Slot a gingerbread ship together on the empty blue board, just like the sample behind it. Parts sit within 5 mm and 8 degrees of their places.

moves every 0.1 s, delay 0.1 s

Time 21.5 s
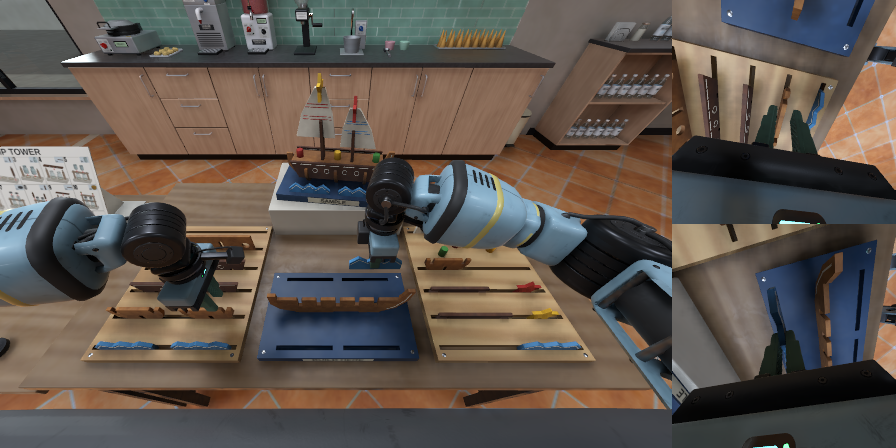C547 R522613325500600500497500400007e594564293 L435616305499600500498500400020e370550271 E500547

R494534504 L494513500
R498525501 L499507500
R500516500
R500508500
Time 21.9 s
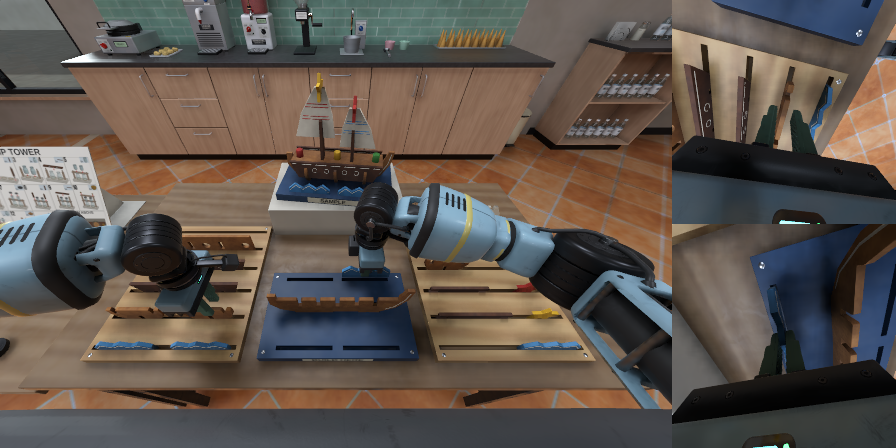C547 R520626327500600500497500400007e589570292 L432621305499600500498500400020e368551268 E500547

R500504499
hold
hold
hold
R500502500 L501506499
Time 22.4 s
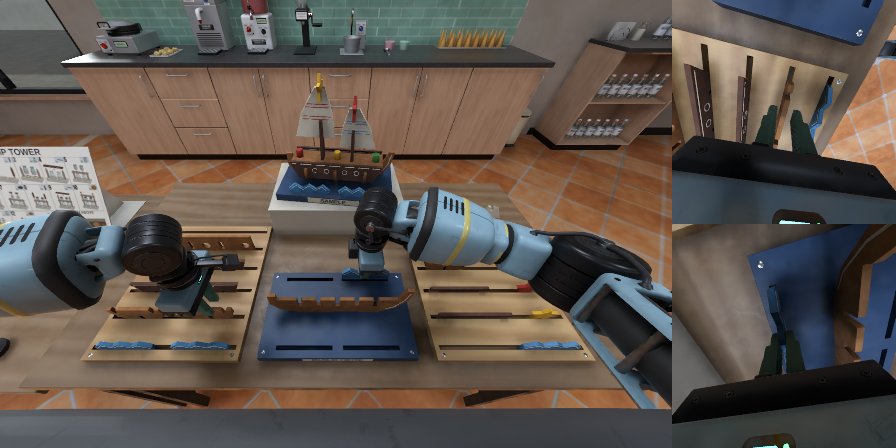C547 R520627327500600500497500400007e589571292 L432621305499600500498500400020e368551268 E500547

R500504500 L501512499
R500506500 L501515499
R500507500 L501514500
R500508500 L500512500
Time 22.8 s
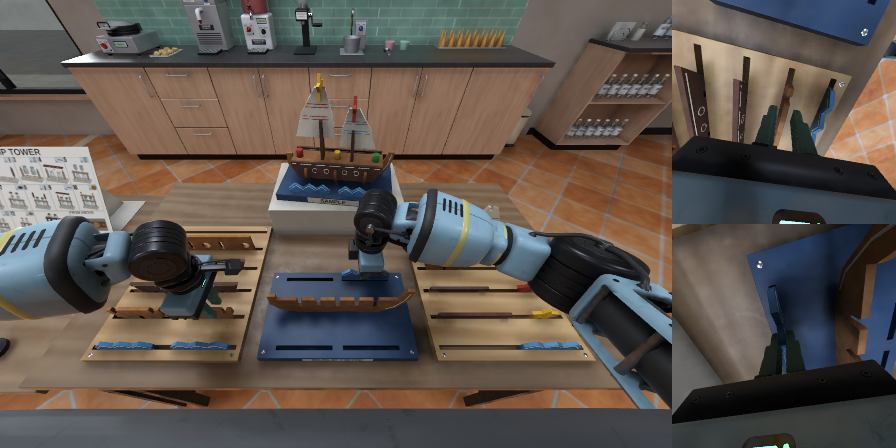C547 R520629327500600500497500400007e589572292 L433625304498600500498500400020e368553268 E500547

R500508500 L499507500500500500480
R500507500 L499503500
R500506500 L500501500
hold
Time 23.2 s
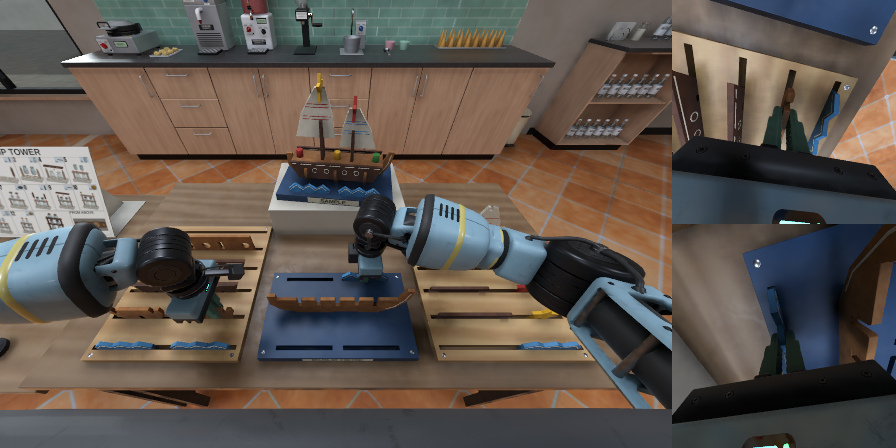C547 R520632327500600500497500400007e589573291 L432628304499600500498500400008e369555268 E500547

R500501500
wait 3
R500500500500500500513
hold
hold
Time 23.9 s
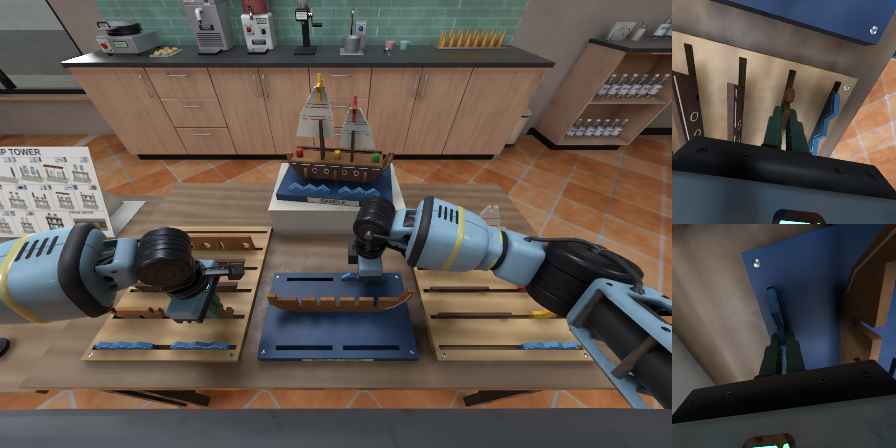C547 R520633327500600500498500400012e589574291 L432628304498600500498500400007e369555268 E500547

hold
R500497500 L500497500
R500492500 L500491500
R501482500 L501482501500499500500
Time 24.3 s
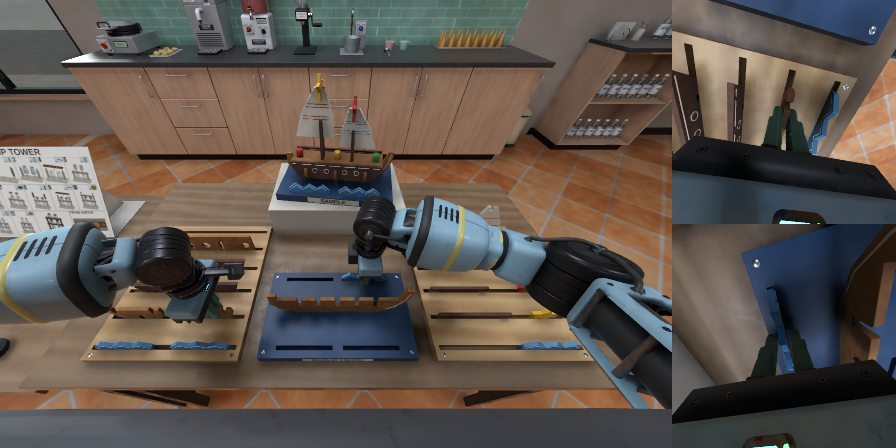C547 R520632327500600500498500400020e589574291 L433627304499600500498500400007e369555268 E500547

R502473499 L502474500500496500500
R511470496 L510466501500489500500
R525472489 L523460503499480500500e511485519
R541477484 L537460505499473500500
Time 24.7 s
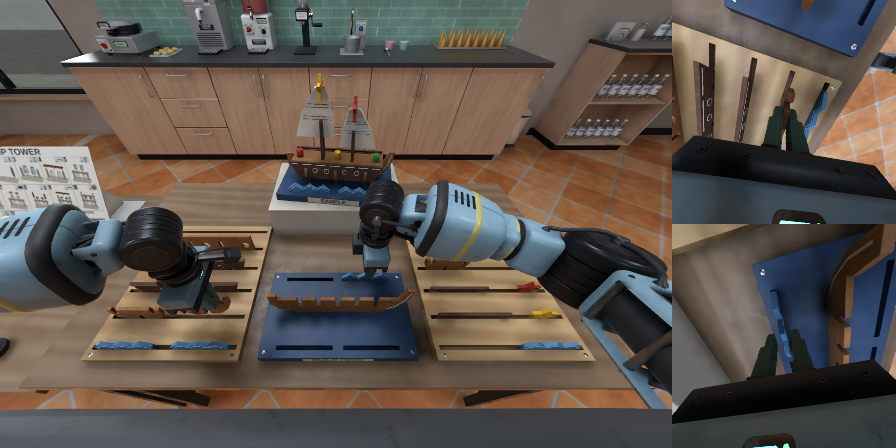C547 R523621325500600501497501400020e592569292 L436615305499600500510500400007e369551269 E500547

R551484479 L547466506500468501500
R556488477 L553474507500464500500
R557493475 L554481507500463500500
R557496476 L553487507500463500500e544494535
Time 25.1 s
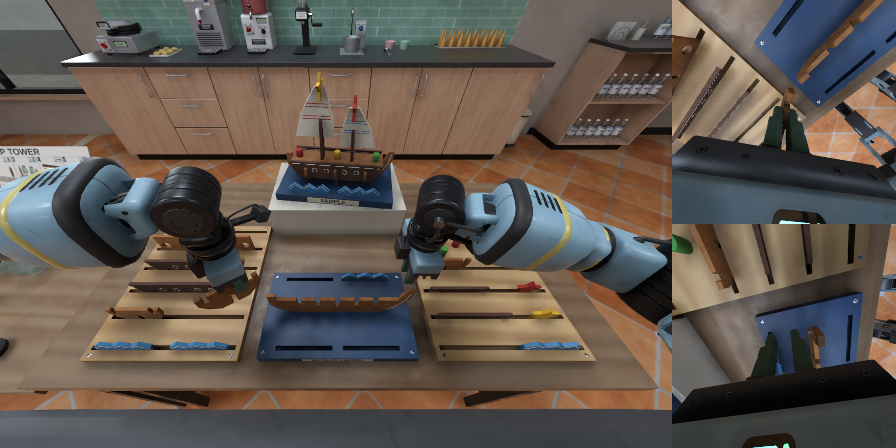C547 R548614314499600501497501400020e616564278 L458600307498600499561501421007e386546287 E500547

R558499476 L553491507500462500500e546494531
R557501476 L555494507500463499500e549497527
R557501475 L558497507500464499500e552499524
R557503475 L556503507500467500500
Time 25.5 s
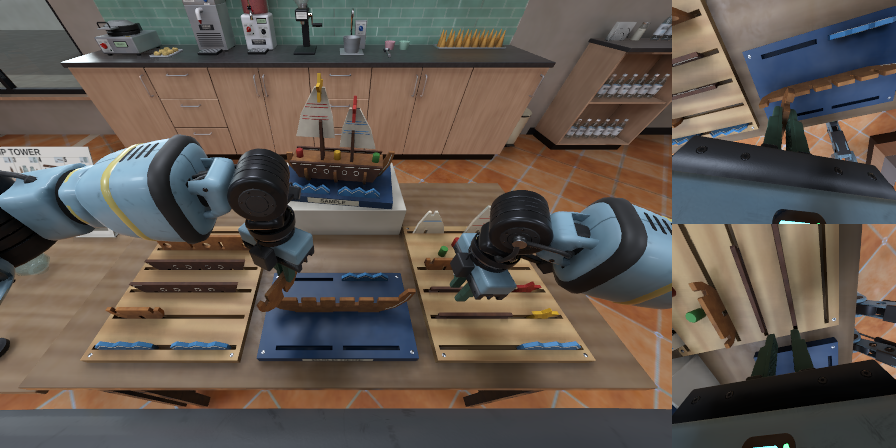C547 R569614305499600501497501400020e631560263 L479598310499600499591501458007e402545297 E500547

R557505476 L549507506501473500500
R557507476 L539512505501480499500
R556508476 L526516504500487499500
R552510478 L513516502500493500500
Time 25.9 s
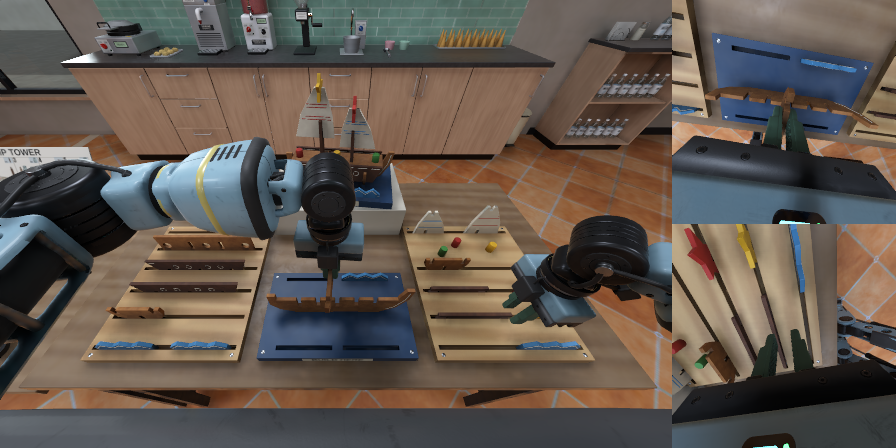C547 R594616294500600500498500400020e643552238 L498602312499600499600501493007e422547303 E500547

R546512480 L505513501
R538514484 L501509500
R528516488
R517515493 L499501500
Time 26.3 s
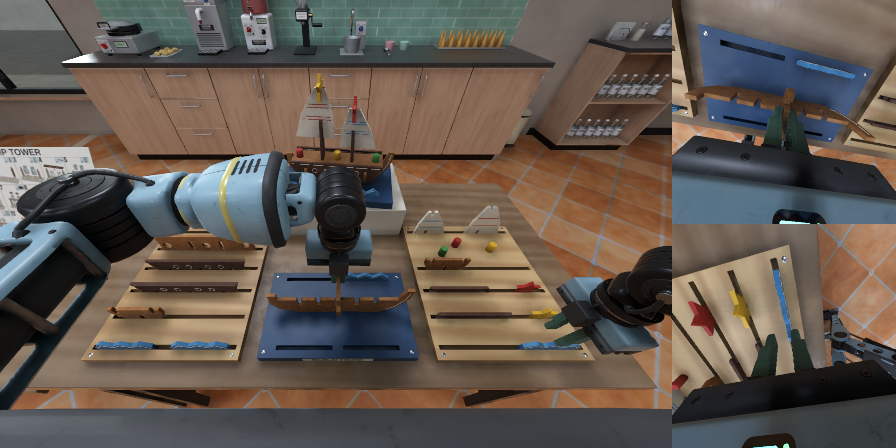C547 R612622285500600500498500400020e646543221 L501607312499600500600501497007e426550304 E500547

R507513497
R501509499
hold
hold
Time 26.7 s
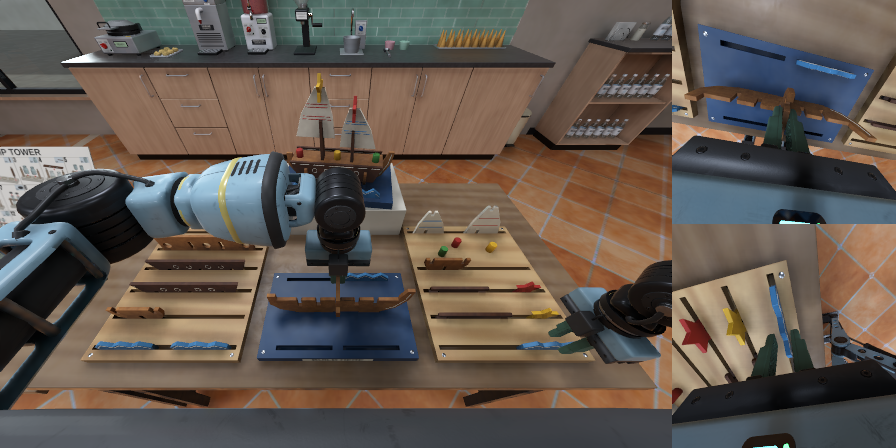C547 R615627284500600500498500400020e646542219 L501607312499600500600501497007e426550304 E500547

hold
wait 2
R500506501 L500502501500499500500
R500511501501499500500 L500505501
R500515500 L500509500
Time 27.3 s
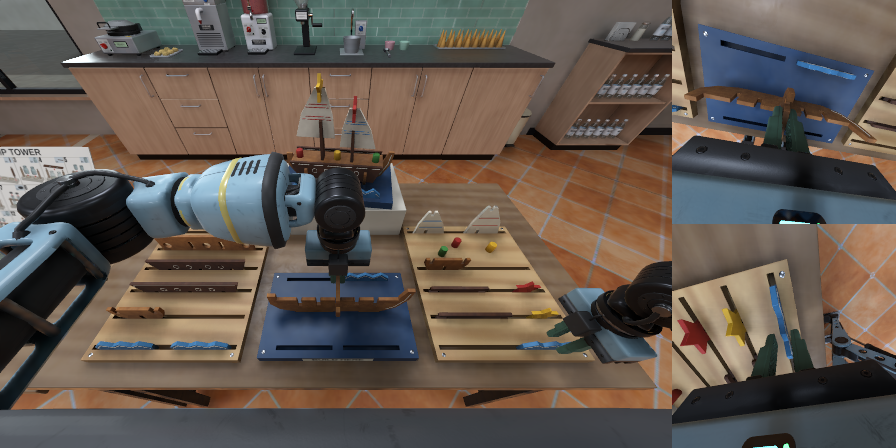C547 R615628284500600500498500400020e646542219 L501607313499600500600501498007e426550304 E500547

R500515500500500500500 L500511500
R500512500 L500513500
R500508500500500500480 L500515500e500505500
L500515499
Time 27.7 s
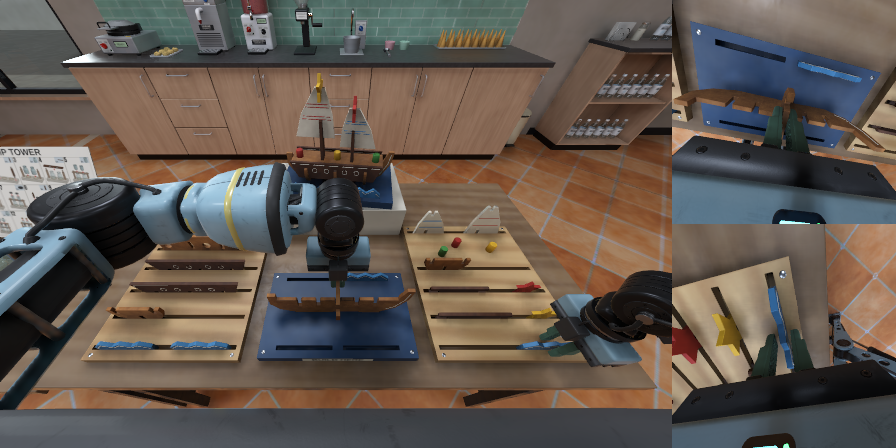C547 R615634284500600500498500400020e646544221 L501612313499600499600501498007e426553303 E500547

L500513500
L500513500
L500514500
L500513500
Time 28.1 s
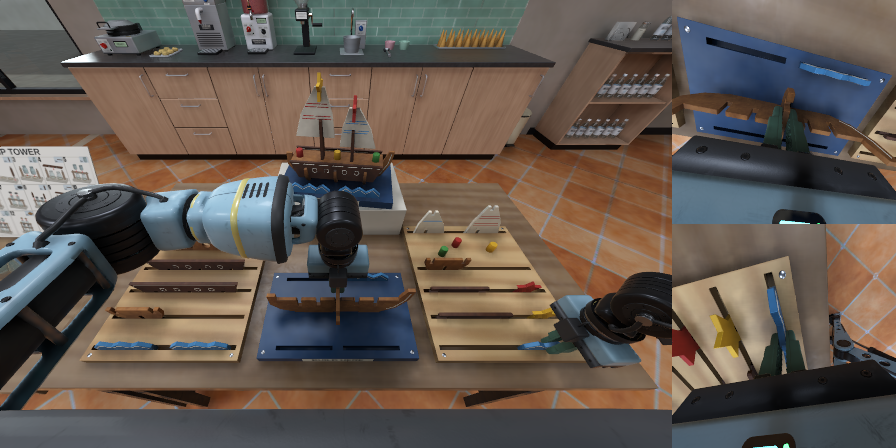C547 R615634284500600500499500400007e646544221 L501619312498600499600502498007e426556303 E500547

L500512500
L500510500
L500508500
hold
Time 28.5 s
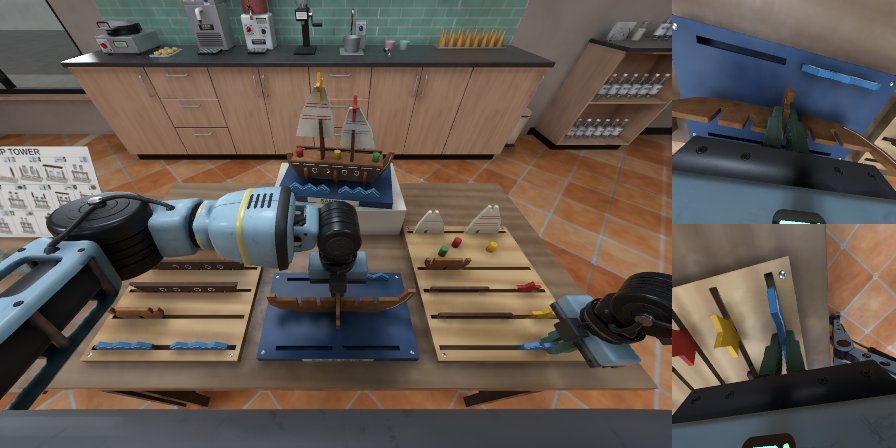C547 R615634284500600500499500400007e646544221 L501623313499600500600501498007e426558303 E500547

L500501500
hold
hold
L500501500500500500513
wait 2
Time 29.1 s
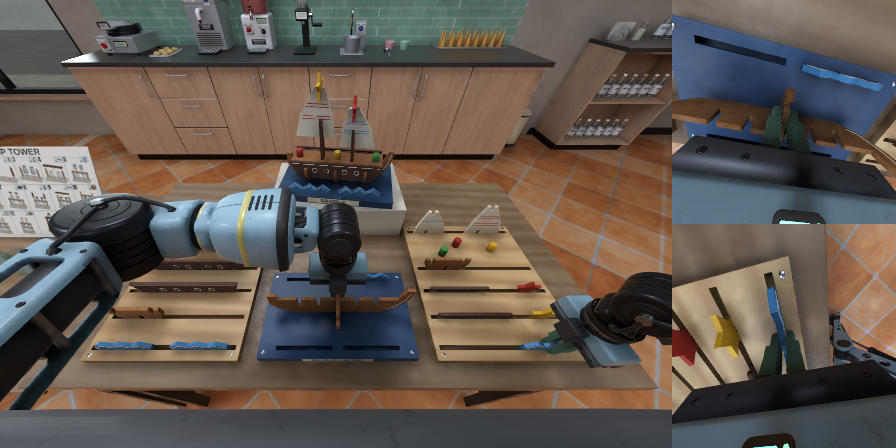C547 R615634284500600500499500400007e646544221 L501623312499600499600501498017e427559302 E500547

hold
R500497500 L500496500
R500491500 L500491500
R500487500 L500486500
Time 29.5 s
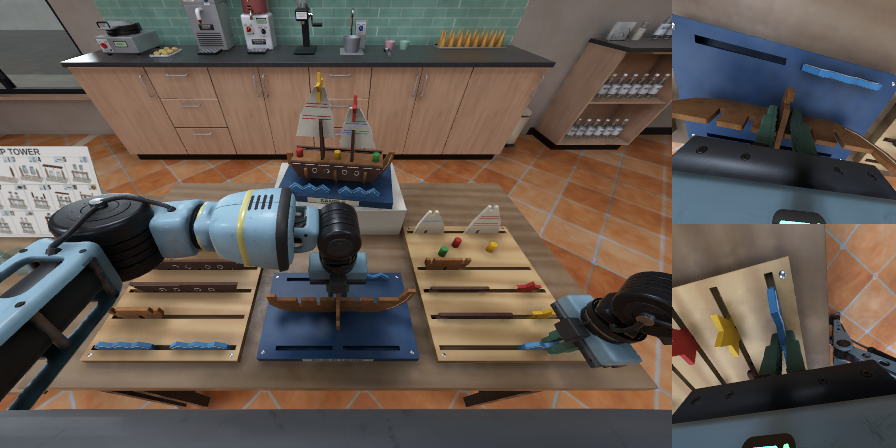C547 R615633284500600500499500400007e646544221 L501622312499600500600501498020e427559302 E500547

R498485500 L500483500
R491486500 L495483500500501500500
R479489500 L487486499500503500500e486488499
R465492500 L474490498500507500500
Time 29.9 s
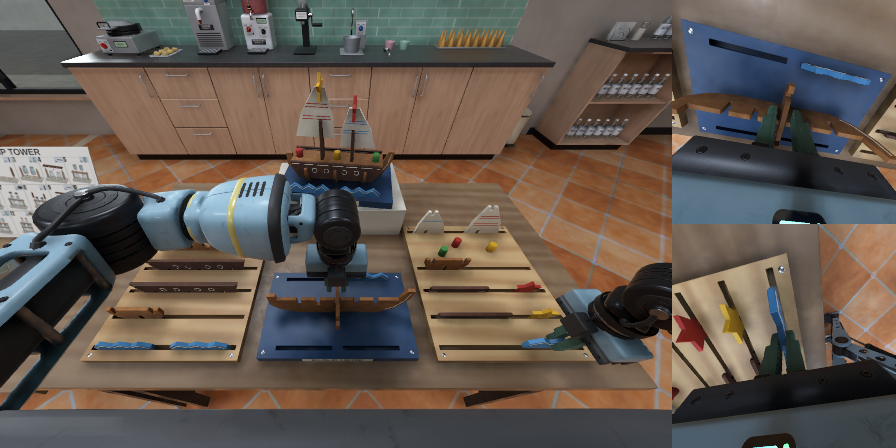C547 R611627284500600501499501400007e646543221 L498615312499600500600501496020e423554303 E500547

R452493500 L461491497500512500500
R442495500 L449491496500517500500
R438495500e491525541 L442491495500521500500
R437496499e486525548 L439493495499524500500
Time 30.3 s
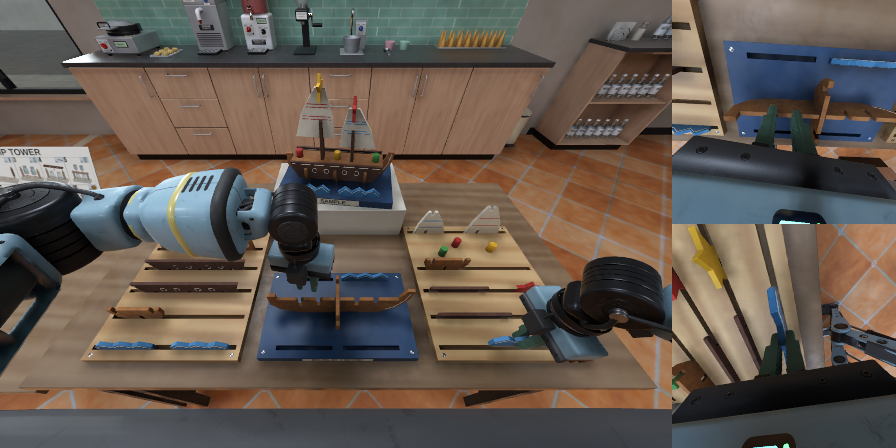C547 R591625285500600501498501400007e645549229 L481612311499600500597501476020e410552300 E500547

R438496500e480526552 L438495495499527500500
R438497500e473529555 L438495495500529501500
R437498499e465530556 L438496494500530501500
R437499499e458529555 L438497494499530500500
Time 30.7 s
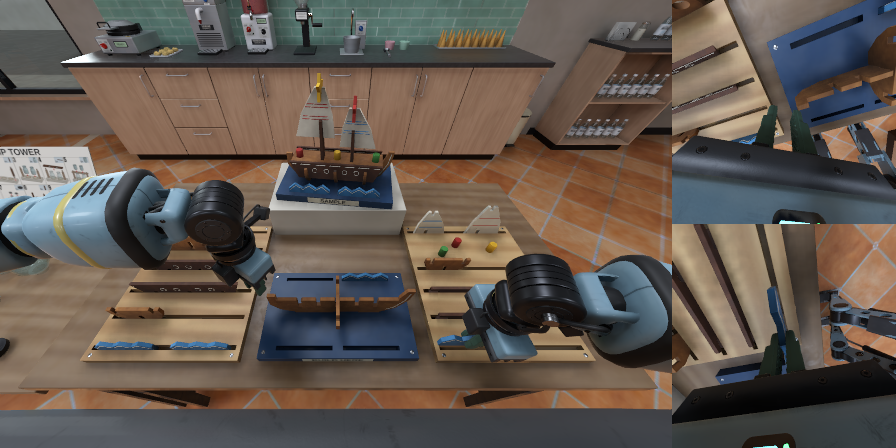C547 R564623285500600501498501400007e637561251 L455609309499600500580501440020e386548287 E500547

R437499500500500501500e451526552 L437498495500531500500
R440500500 L438500495500531501500
R443500499 L438501495500530501500
R449502499 L439503495500528500500
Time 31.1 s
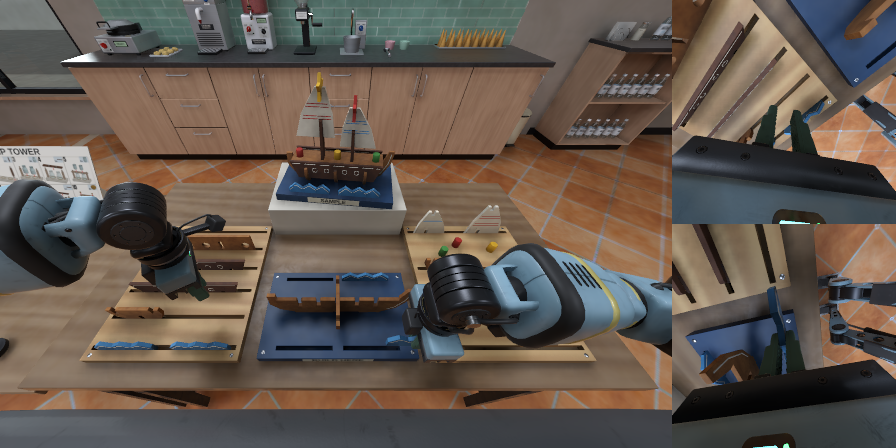C547 R537622285499600501498501400007e617572274 L428608307499600499546500411020e367546268 E500547

R457503499 L439506495500526500500
R468504500 L442509495500523501500
R480506500 L449512496500519501500
R489508500 L460516497500514501500
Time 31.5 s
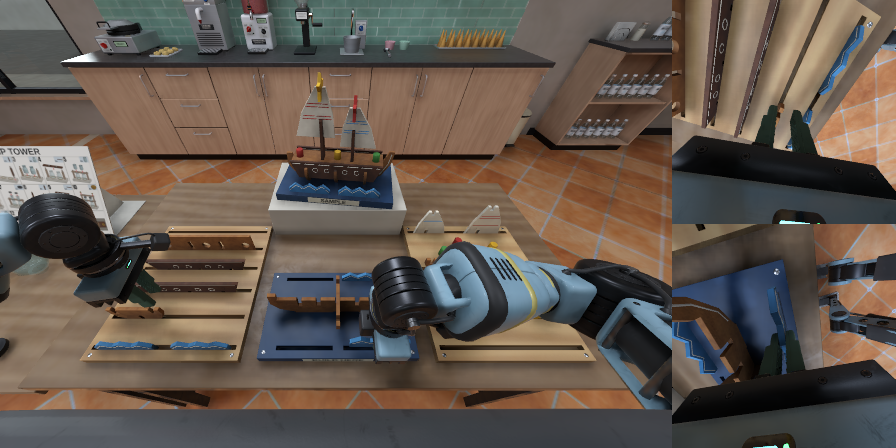C547 R520624286499600501498501400007e599578285 L403612305499600499511499401020e358545248 E500547

R496509500 L474520498500510500500
R500507500 L486519499500506500500
R501504500 L494515499
R500501500 L499509500
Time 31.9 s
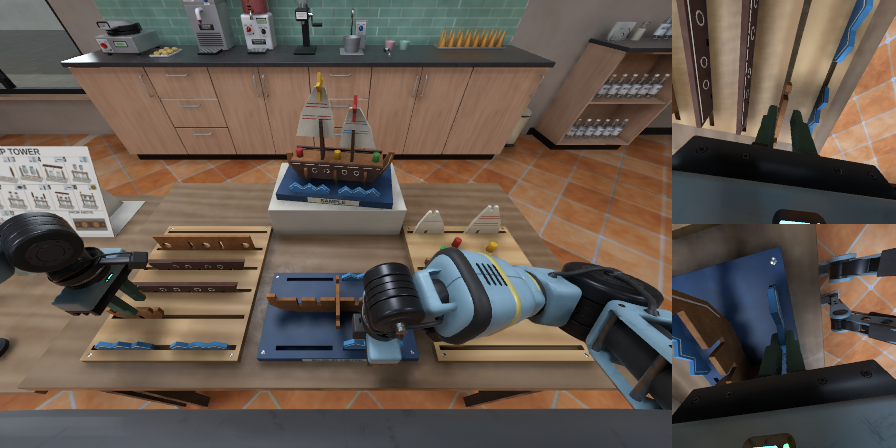C547 R519627286499600501498501400007e596580285 L393619304499600499498499400020e355546241 E500547

hold
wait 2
L500500500500501500500
hold
L500500500500500500500
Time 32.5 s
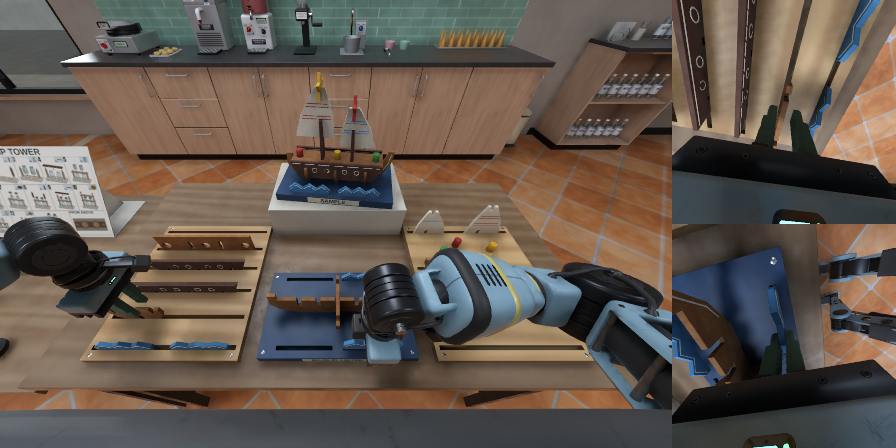C547 R518627286499600501498501400007e596580285 L393621305499600499498499400020e355547242 E500547

hold
hold
R500502501 L500505500
R500505501500501499500 L500511500e500499502
R500506500 L500514500e501499504
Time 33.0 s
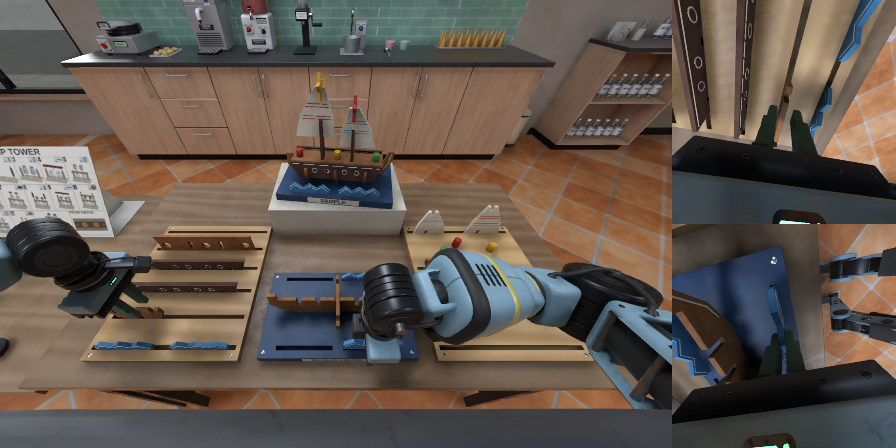C547 R519628286499600501498501400007e596580285 L393622304499600499498499400020e355547242 E500547

R500507500500500500500 L500513500
R500508500 L500512500
R501508500 L500508500500500500480
R500507500
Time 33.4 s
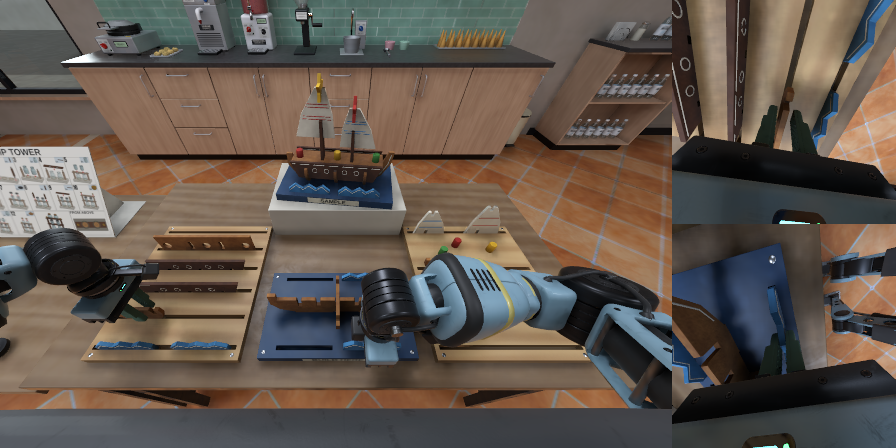C547 R519631286499600501498501400007e596582284 L393628305499600499498499400020e356547244 E500547

R500506500
hold
hold
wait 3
R500500500500500500512
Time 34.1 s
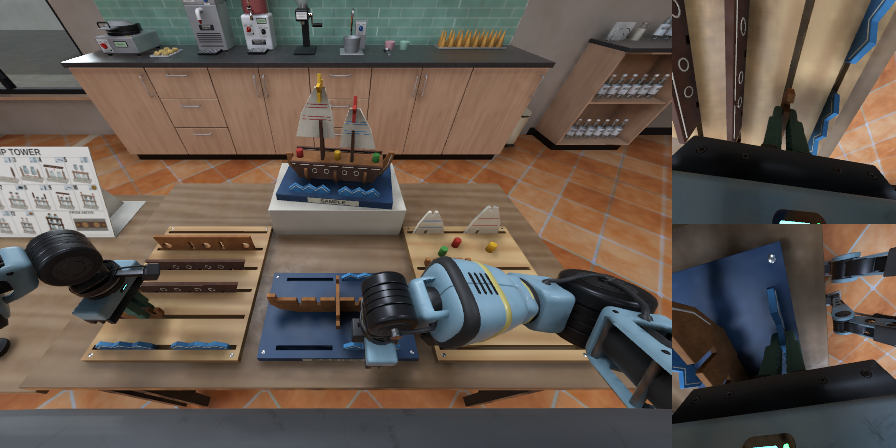C547 R519633286499600501498501400007e596583283 L393628305499600499498499400007e356548244 E500547

hold
hold
hold
R500497500 L500497500
R500491500 L500491500
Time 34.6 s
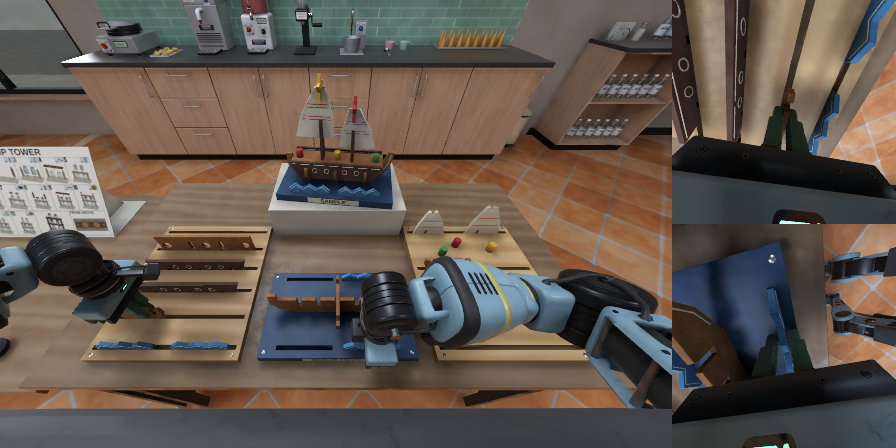C547 R519633286499600501498501400019e596583283 L393628305499600499498499400007e356548244 E500547

R500479501 L501486500
R501465501 L503484500500499500500
R508455507e507467514 L511483501500496500500
R520451516e518456511 L523482503500492500500
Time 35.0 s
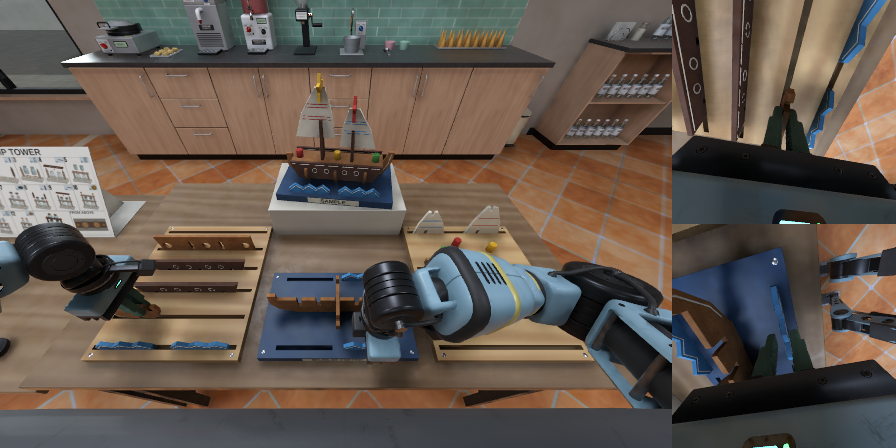C547 R519624286499600501497501400019e596579285 L393623305499600499498499400007e356547243 E500547

R532457526e530461500 L537480504500485500500
R542469534e537471488 L549477506500478500500
R547482538 L556477506499473500500
R550491541 L559478506499468500500e519495545
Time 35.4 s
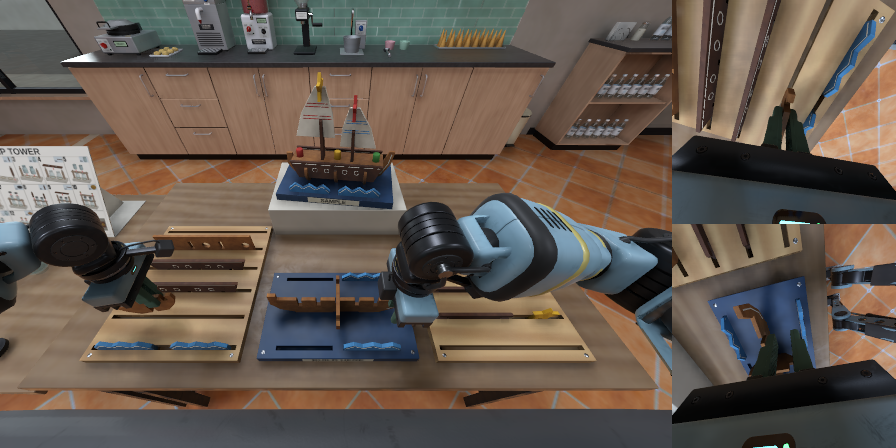C547 R531606296499600501497501400019e608563285 L408614306499600500520500402007e358546250 E500547

R551499542 L560480506500465500500e524494547
R551505542 L560480506500463500500e528494547
R550510541 L561482506500463499500e532495546
R549515540 L561485507500463499500e538496546
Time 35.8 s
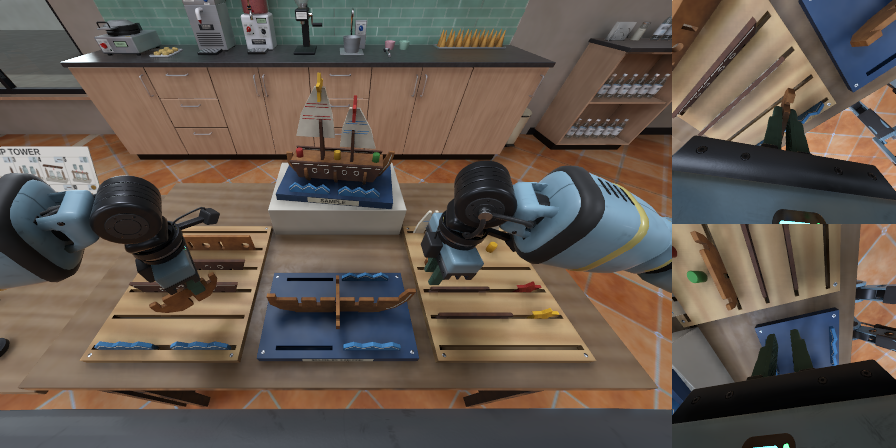C547 R554605313499600501498501400019e621558275 L433605308498600499564500423007e369544270 E500547

R546518538 L562486507500464499500e543495544
R542521534 L562489506500465500500e548496542
R534523528501500499500 L560493506500469500500e550497537
R524524519e498511498 L554500506500475499500
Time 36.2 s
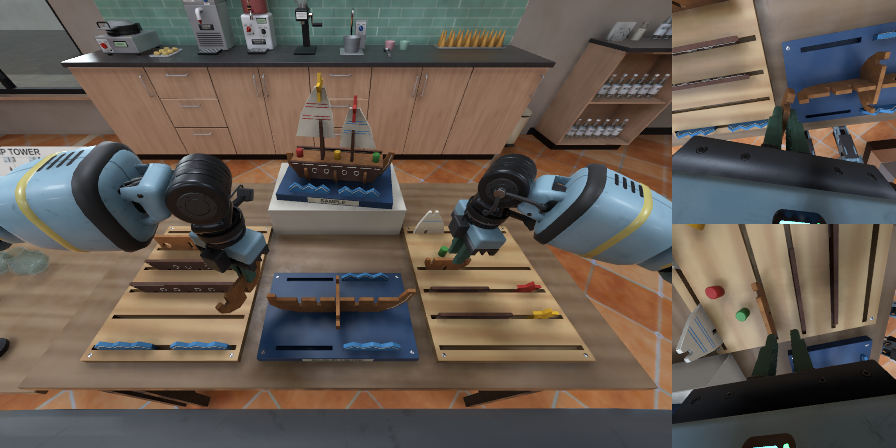C547 R574612329499600500498500400019e626558271 L460599311499600499594501467007e387542289 E500547

R513520511 L543507505500482499500
R504516504 L527517503500488499500
R500510501 L514519501500493500500
R499504500 L505515501501497500500
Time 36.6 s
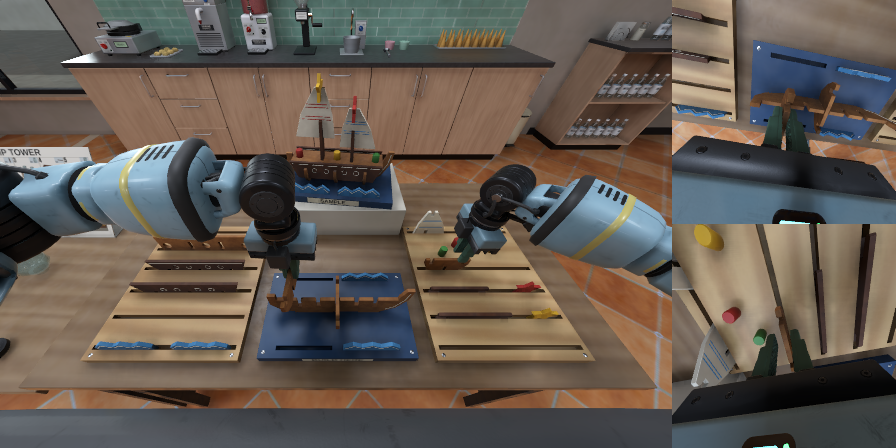C547 R581621334500600500498500400019e625562270 L478603313499600499600501495007e404544298 E500547

L501509500
hold
hold
hold
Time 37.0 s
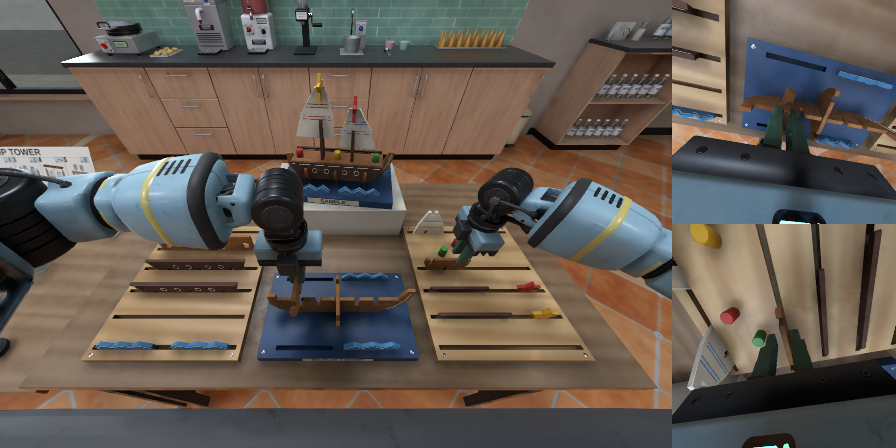C547 R581622334500600501498501400019e625563270 L480607313499600500600501497007e406546299 E500547

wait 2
R500505500 L499502500500499500500
R500511500 L499505500
R499515500 L500509500
R499514501 L500511500
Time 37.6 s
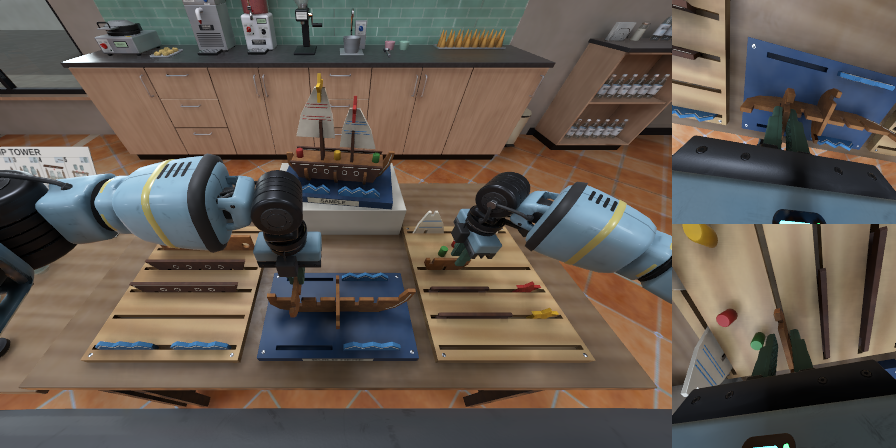C547 R581626334500600501498501400019e624564270 L479608313499600500600501498007e405547299 E500547

R500510501 L500514500
R501507500500500500481 L500515500
L500514500
R500501500 L500513500
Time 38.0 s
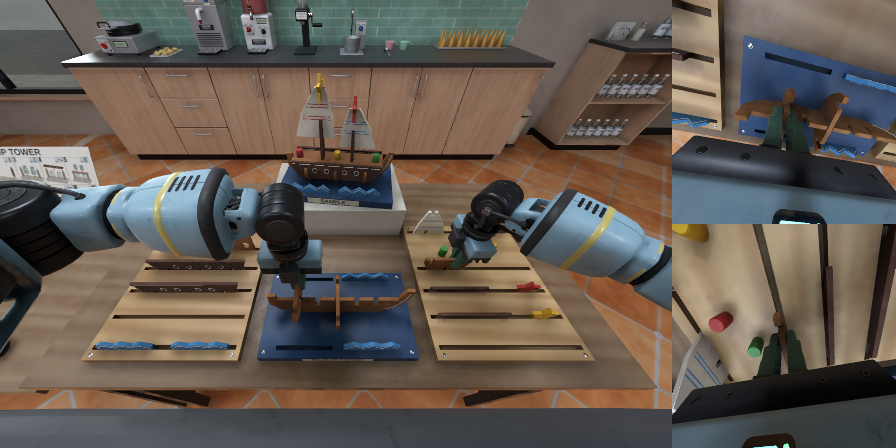C547 R581630334500600500498500400008e624565270 L479614313499600500600501498007e406550298 E500547

L500513500
L501514500
L501513500
L500512500
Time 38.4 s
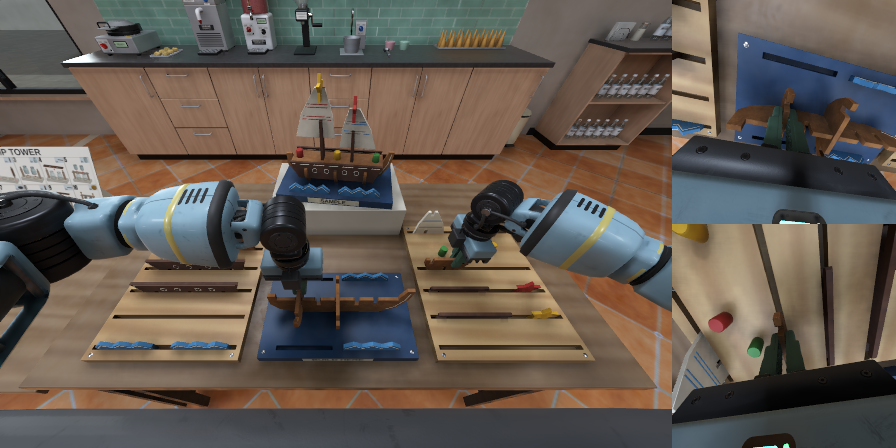C547 R581630334500600500498500400007e624566270 L480620313499600500600501498007e406554298 E500547

L500510500
L500508500e501501501
hold
L500507499
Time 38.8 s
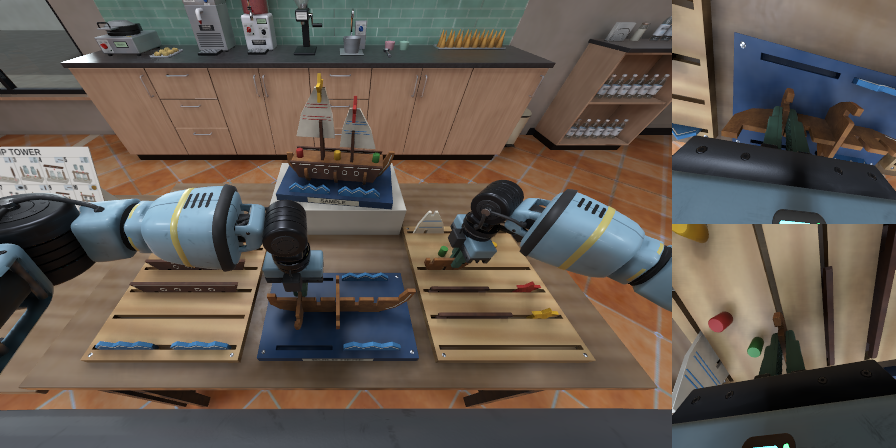C547 R581629334500600501498501400007e624565270 L480622313499600499600501498007e407555298 E500547

hold
hold
L500507499500500500513
hold
hold
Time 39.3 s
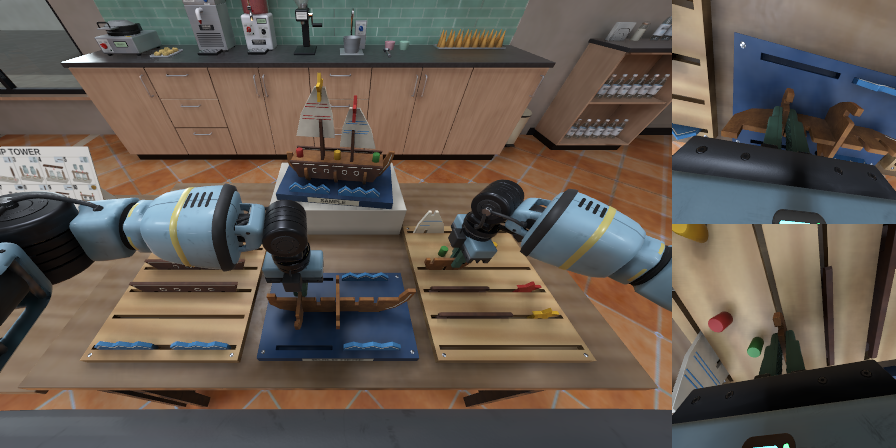C547 R581629334500600501498501400007e624565270 L480622313499600499600501498008e407554298 E500547

hold
R500498500 L500496500
R500492500 L499491500
R500486500 L499486500
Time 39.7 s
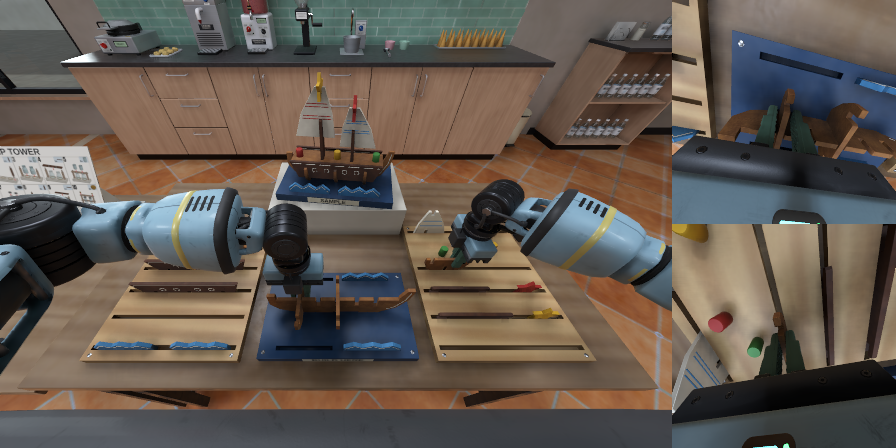C547 R581629334500600500498500400007e624565270 L479623313499600499600501498020e407555298 E500547

R498482499500499500500 L500482500
R492479497500495500500 L497483503501498500500
R484476494500490500500 L490487507501495500500
R474472489499483500500 L479491514503490500500
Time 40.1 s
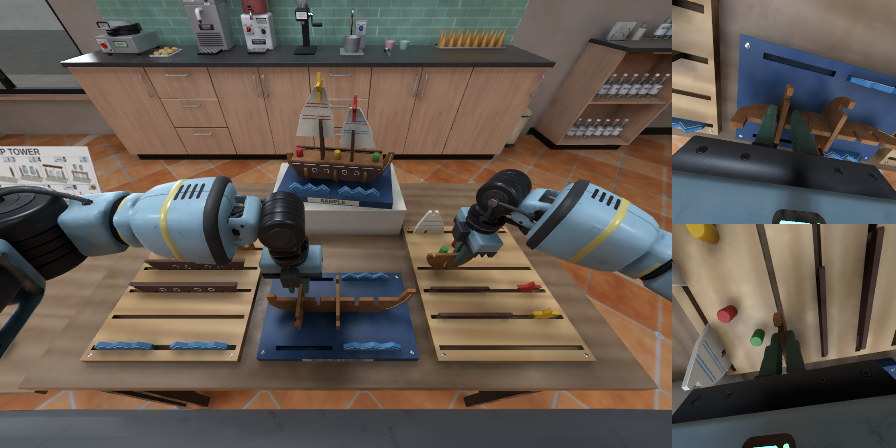C547 R580622334500600501501501400007e624563270 L479617313499600500600501499020e405552298 E500547

R465466485499475500500 L468492521505483501500
R460465483500469500500 L459494527507474502500e474491487
R460468483500467500500 L452495532509467503500e475491486
R460470483499466500500 L448496534510462504500e479493487
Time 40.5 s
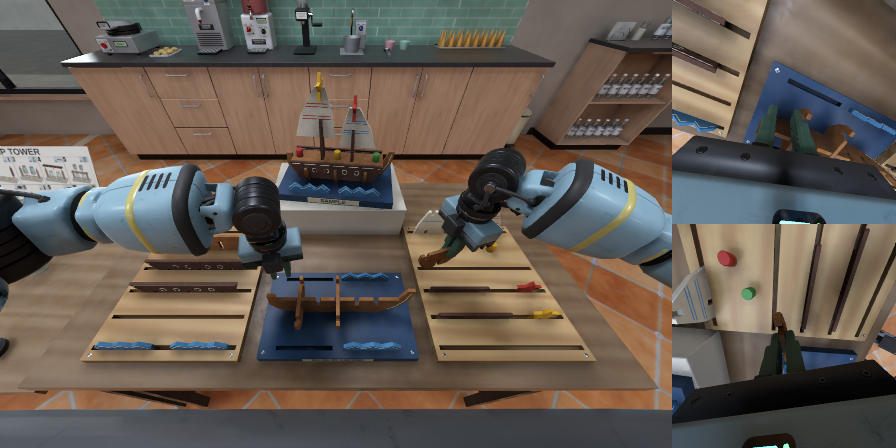C547 R566608328500600501534501406007e622559275 L467613321497600506597501524020e396549294 E500547

R459473483499465500500 L447497534510459506500
R459477482500465500500 L447498532509458508500
R458479482500466500500e476489520 L447499531507458510500
R456485482499467500500e473484521 L448500530506460510500
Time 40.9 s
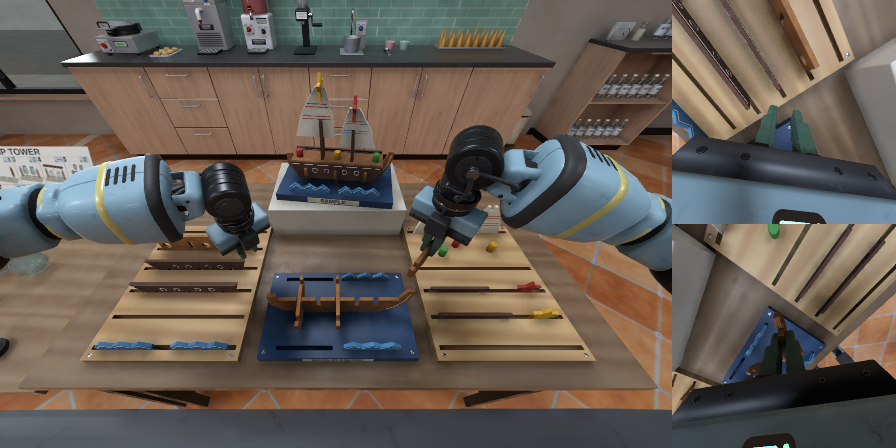C547 R548596321500600500577500436007e614555283 L444611336482597515566500575020e389547290 E500547

R454494481499469500500e471484520 L451501528504464510500
R459507482500472500500e473495516 L456502525502471508500
R470521487500477501500 L464503521501478506500
R482530492499483501500 L473505516501485505500
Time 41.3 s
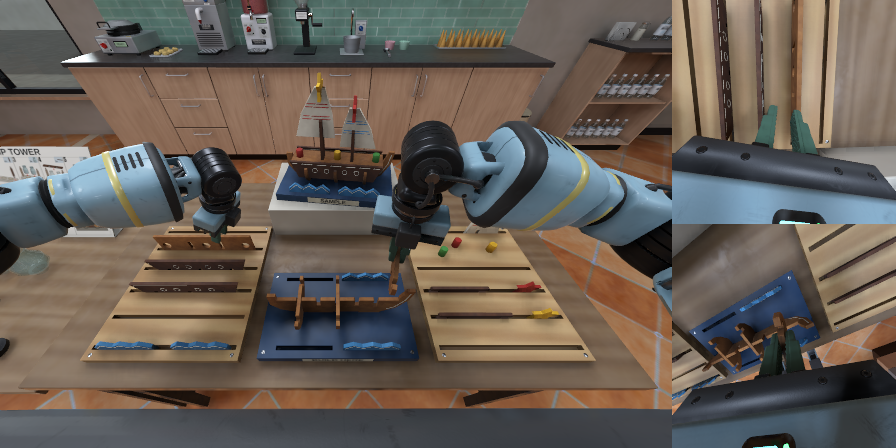C547 R529593314501600500597499477007e602550292 L424612349463593506519501598020e391547291 E500547

R491530496500488500500 L481506511501491504500
R497524499500493500500 L489507506500496502500
R499516500500497501500 L496508503
R500508500 L500507501500500500500
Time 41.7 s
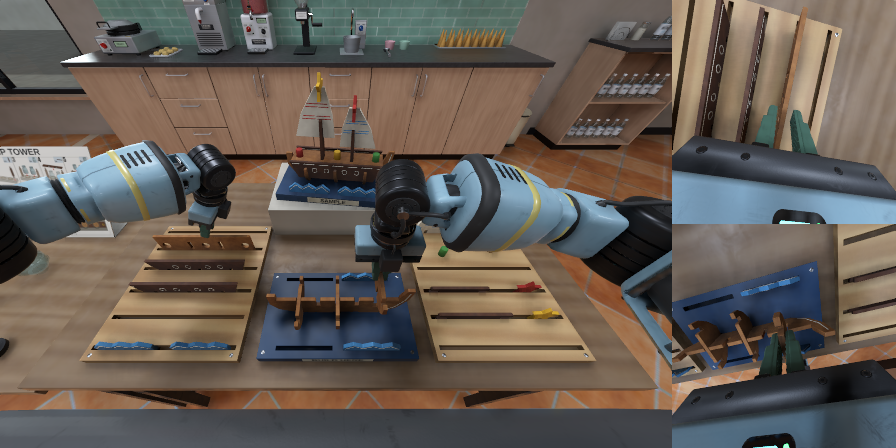C547 R524606312500600499600500497007e598557292 L414614354458591500502501600020e394549293 E500547

R501503500
hold
hold
hold
hold
